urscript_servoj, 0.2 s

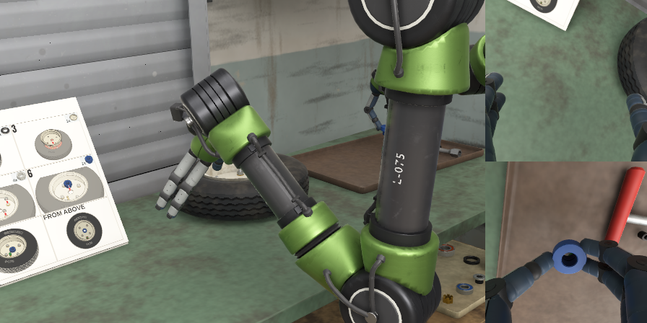R joints 34 53 46 31 -74 127, 705 -572 68, 0 0 -100, -96 -29 0, 25, tips 0 -20 143, 12 23 146, -12 22 146. L joints 13 -2 140 47 -93 106, 509 219 152, 59 0 -81, 28 -94 20, 126, tips 0 76 145, 12 -74 147, -12 -74 146. Torso joints 587. Base. Camera -344 849 505, 72 -63 -29, -66 -75 -4
servoj([0.5891, 0.9276, 0.8070, 0.5473, -1.2855, 2.2249]) # right
rq_move(205) # right
set_thumb([0.000, -0.020, 0.143]) # right
set_index([0.012, 0.023, 0.146]) # right
set_middle([-0.012, 0.022, 0.146]) # right
servoj([0.2318, -0.0356, 2.4369, 0.8201, -1.6153, 1.8510]) # left
rq_move(0) # left
set_thumb([0.000, 0.076, 0.145]) # left
set_index([0.012, -0.074, 0.147]) # left
set_middle([-0.012, -0.074, 0.146]) # left
set_torso([0.587])
set_base([0.000, 0.000, 0.0000])

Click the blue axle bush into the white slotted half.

servoj([0.5082, 0.8422, 1.0635, 0.5678, -1.4799, 2.2394]) # right
rq_move(234) # right
set_thumb([0.000, 0.010, 0.129]) # right
set_index([0.012, -0.005, 0.134]) # right
set_middle([-0.012, -0.005, 0.135]) # right
set_middle([-0.012, -0.074, 0.147]) # left
set_base([0.000, 0.000, 0.0001])
